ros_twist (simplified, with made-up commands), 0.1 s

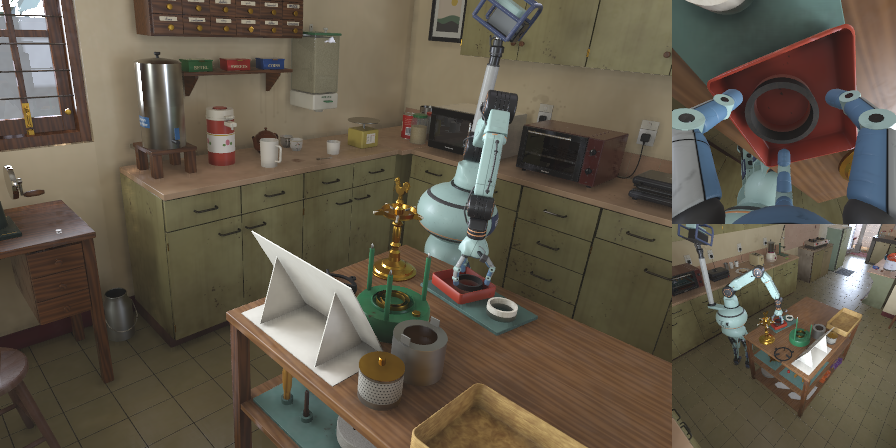R 74 -501 64, -1 1 -100, -100 3 1, 103, tips 0 -60 146, 52 30 147, -52 30 147. Base. Camera 218 -2059 846, -35 86 -38, 92 39 5

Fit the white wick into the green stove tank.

twist: {linear: {x: 0.068, y: -0.059, z: 0.101}, angular: {x: -0.33, y: -0.09, z: 0.00}}
gripper: {position: 0.104}
thumb: {thumb_x: 0.000, thumb_y: 0.000, thumb_z: 0.000}
index: {index_x: 0.000, index_y: 0.000, index_z: 0.000}
middle: {middle_x: 0.000, middle_y: 0.000, middle_z: 0.000}
cmd_vel: {linear: {x: 0.000, y: 0.000}, angular: {z: 0.00}}
